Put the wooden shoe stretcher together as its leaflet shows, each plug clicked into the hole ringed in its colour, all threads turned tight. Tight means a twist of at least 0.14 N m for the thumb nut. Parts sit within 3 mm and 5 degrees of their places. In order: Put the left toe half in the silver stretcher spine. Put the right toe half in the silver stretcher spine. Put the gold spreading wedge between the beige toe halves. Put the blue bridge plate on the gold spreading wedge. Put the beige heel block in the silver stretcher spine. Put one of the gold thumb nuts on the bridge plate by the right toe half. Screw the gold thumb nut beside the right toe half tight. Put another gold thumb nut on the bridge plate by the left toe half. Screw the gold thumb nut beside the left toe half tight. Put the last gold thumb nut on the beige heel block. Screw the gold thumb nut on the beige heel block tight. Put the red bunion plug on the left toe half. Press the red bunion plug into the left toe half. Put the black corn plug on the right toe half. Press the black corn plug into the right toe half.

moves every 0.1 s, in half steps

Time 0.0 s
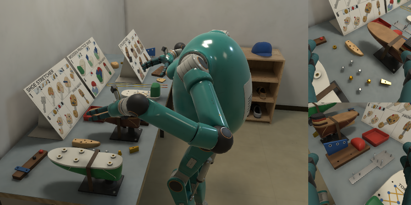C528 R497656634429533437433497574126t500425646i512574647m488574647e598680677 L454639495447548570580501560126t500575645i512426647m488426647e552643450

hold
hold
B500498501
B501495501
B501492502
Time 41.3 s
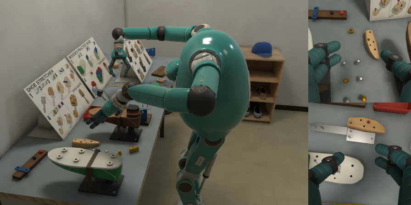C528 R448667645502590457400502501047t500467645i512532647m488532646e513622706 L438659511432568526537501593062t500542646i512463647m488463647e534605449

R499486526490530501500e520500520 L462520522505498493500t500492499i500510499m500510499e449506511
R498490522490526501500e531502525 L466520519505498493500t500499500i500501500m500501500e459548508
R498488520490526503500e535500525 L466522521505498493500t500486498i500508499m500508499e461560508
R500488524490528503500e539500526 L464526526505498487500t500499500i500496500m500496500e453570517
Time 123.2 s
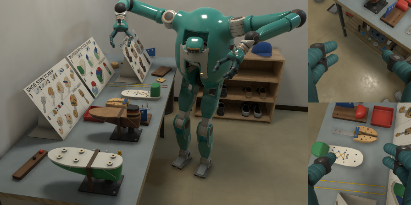C528 R450630671502576435400499495073t500454646i512544647m488544646e458588786 L580639585432564465455501589069t500544645i512458647m488458647e686585637

R478486601516490500500
R478490601516490500500e568420541
R476492601516490500500e560444536
R476496603516490500500
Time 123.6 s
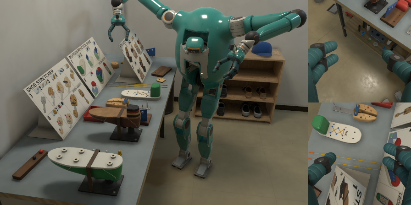C528 R444627696506584446401498487073t500454646i512544647m488544646e473570796 L580639585432564465455501589069t500544645i512458647m488458647e686585637

R476498603516490500500
R476500603516490502500e541484528
R474502603516490502500e533496529
R474504603516492502500e527504529
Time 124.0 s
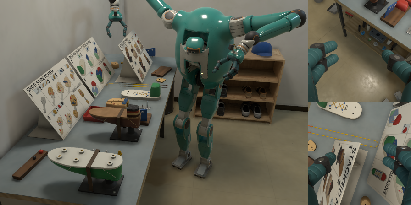C528 R439627719508589456402499480073t500454646i512544647m488544646e482566802 L580640585432564465455501589069t500544645i512458647m488458647e686585636

R474506603516492502500e525506528
R474508603517490504500
R476512601517490504500
R476514599517492504500
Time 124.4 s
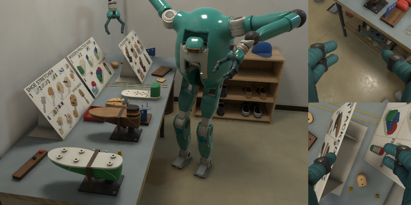C528 R433629742508594467404499474073t500454646i512544647m488544646e488566807 L580639585432564465455501589069t500544645i512458647m488458647e686585637

R474520601517492504500
R474526599517490504500
R476534597515490505500
R479548589515492507500
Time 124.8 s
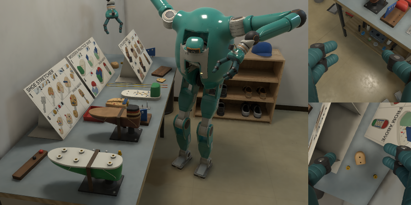C528 R428634764507597478406500467073t500454646i512544647m488544646e491565809 L580639585432564465455501589069t500544645i512458647m488458647e686585637

R480560580515492507500
R484578562517492506500
R486592544517492506500
R492602525515492507500
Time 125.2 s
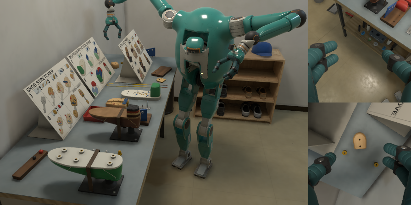C528 R425651778504599490408500461073t500454646i512544647m488544646e489567809 L580639585432564465455501589069t500544645i512458647m488458647e686585637

R497600512515492507500
R500586504513494505500
R500564500509496505500
R500536500504498504500
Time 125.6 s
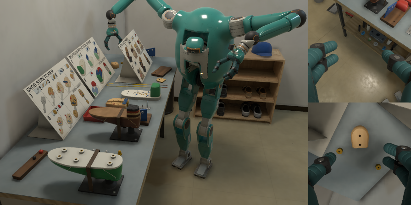C528 R424669780501600499410500456073t500454646i512544647m488544646e482570806 L580639585432564465455501589069t500544645i512458647m488458647e686585637

R500512500502498502500
hold
hold
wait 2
R500498500
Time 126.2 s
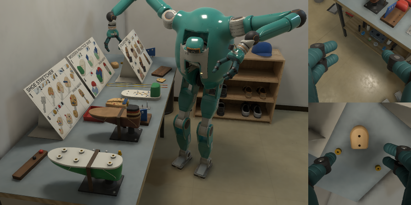C528 R424671780500600500410500455073t500454646i512544647m488544646e482570805 L580639585432564465455501589069t500544645i512458647m488458647e686585637

R500494500
hold
hold
hold
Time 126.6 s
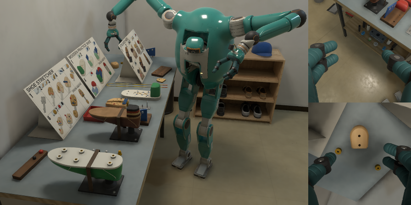C528 R424670780500600500410500455073t500454646i512544647m488544646e482570805 L580639585432564465455501589069t500544645i512458647m488458647e686585637

R498520502500502500500
R496542504
R495564509500502500500
R495576511500502500500
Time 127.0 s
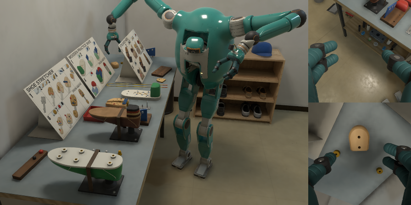C528 R424678781500600500410500456073t500454646i512544647m488544646e478572804 L580639585432564465455501589069t500544645i512458647m488458647e686585637

R495582511500504500500
R495580509
R497568506500502500500
R498554502
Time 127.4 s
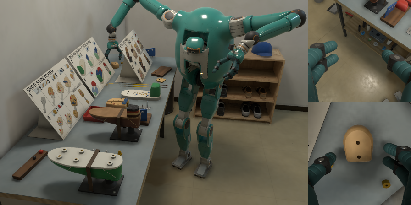C528 R423695783500600500409500458073t500454646i512544647m488544646e470580800 L580639585432564465455501589069t500544645i512458647m488458647e686585637

R500544502
R500534500
R500518500
R500506500
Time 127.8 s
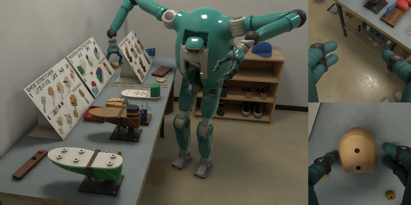C528 R423702783500600500409500458073t500454646i512544647m488544646e466584797 L580639585432564465455501589069t500544645i512458647m488458647e686585637

hold
hold
R502500500t500504500i500496500m500495500
R504500500t500512500i500488500m500488500
Rt500512500i500488500m500488500
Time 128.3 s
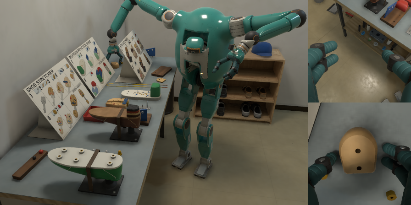C528 R423702783500600500409500458065t500458646i512541647m488540646e466583798 L580639585432564465455501589069t500544645i512458647m488458647e686585637

R502498500t500511500i500489500m500489500
R500494500t500508499i500494499
R500488500t500518495i500486497m500487497
R500480500t500529490i500478494m500479495
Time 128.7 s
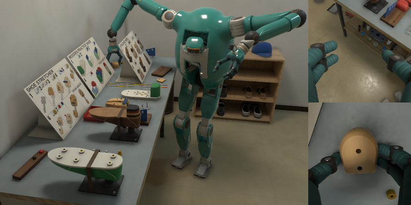C528 R423701783500600500409500458050t500466645i512533647m488532646e467583798 L580639585432564465455501589069t500544645i512458647m488458647e686585637

R500474500t500531489i500476493m500477494
R500470500t500532489i500474493m500475493
R500472500t500531489
R500484500t500530489
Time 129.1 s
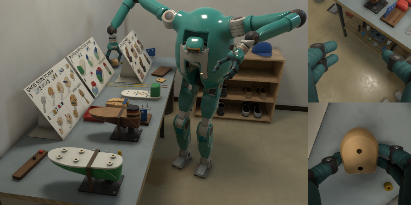C528 R423695783500600500409500458048t500467645i512533646m488532646e470579800 L580639585432564465455501589069t500544645i512458647m488458647e686585637

R500494500t500530490
hold
hold
R500470500500496500500
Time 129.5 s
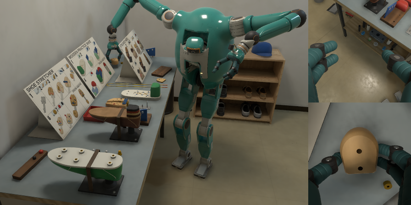C528 R423694783500600500409500458048t500467645i512533646m488532646e470579800 L580639585432564465455501589069t500544645i512458647m488458647e686585637

R500436500500494500500t500529490i500475493m500476493
R502408500500490500500
R504396498500488500500
R503390494500488500500
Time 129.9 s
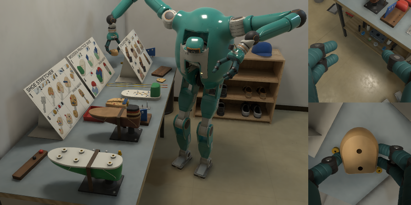C528 R424674783500600500413500451048t500467645i512533646m488532646e479571804 L580639585432564465455501589069t500544645i512458647m488458647e686585637

R505388489500488500500
R508390481500488500500
R511394471500486498500
R516402456500486498500
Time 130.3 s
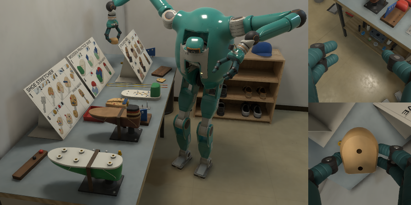C528 R425650777500600500418500443048t500467645i512533646m488532646e489565807 L580639585432564465455501589069t500544645i512458647m488458647e686585637

R521410444500488500500
R525422429502488500500
R530432419502488500500
R533448410500488498500
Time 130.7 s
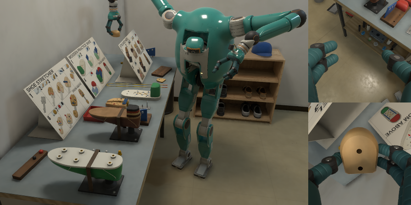C528 R431634761499600500423500436048t500467645i512533646m488532646e491562806 L580639585432564465455501589069t500544645i512458647m488458647e686585637

R533456404500488498500
R534466400500488498500
R534472400500488500500
R536478398498488500500
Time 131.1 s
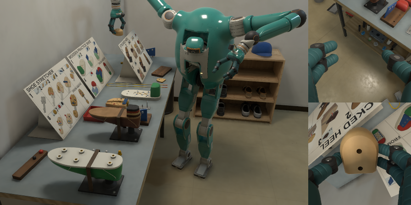C528 R439627740500600500429500430048t500467645i512533646m488532646e483564802 L580639585432564465455501589069t500544645i512458647m488458647e686585637

R534482398498488500500
R534486400500488500500
R532490400500488500500
R530492402498488500500e393614418
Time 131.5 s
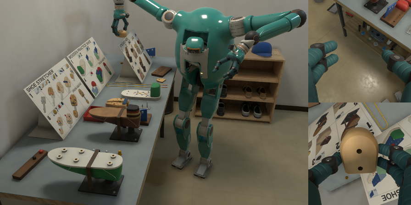C528 R445624720500600500435500424048t500467645i512533646m488532646e465577791 L580639585432564465455501589069t500544645i512458647m488458647e686585637

R531496404498490500500
R534494398498488500500e434572384
R536500396500488498500e458536384
R538502394500488500500e475510392
